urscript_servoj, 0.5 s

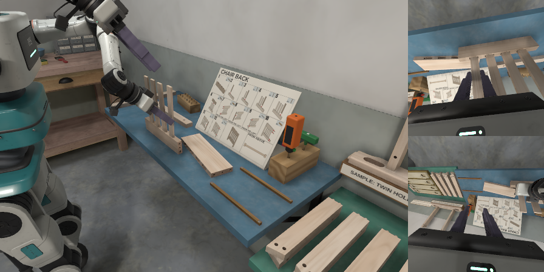R joints 149 53 -114 129 -88 84 -114, 445 -241 401, 62 -14 -78, -1 98 -19, 41. L joints 99 -5 -118 93 -123 82 -57, 529 -21 134, 67 19 -72, -26 97 1, 27. Torso joints 398. Base. Camera 316 -904 563, 33 81 -49, 93 -38 1
servoj([2.5962, 0.9233, -1.9970, 2.2510, -1.5329, 1.4690, -1.9850]) # right
rq_move(174) # right
servoj([1.7319, -0.0920, -2.0623, 1.6303, -2.1480, 1.4259, -0.9898]) # left
rq_move(202) # left
set_torso([0.398])
set_base([0.000, 0.000, 0.0000])

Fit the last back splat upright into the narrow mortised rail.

servoj([2.5920, 0.9223, -1.9989, 2.2428, -1.5348, 1.4667, -1.9916]) # right
servoj([1.7057, -0.0916, -2.0717, 1.6077, -2.1492, 1.4015, -0.9973]) # left
rq_move(254) # left
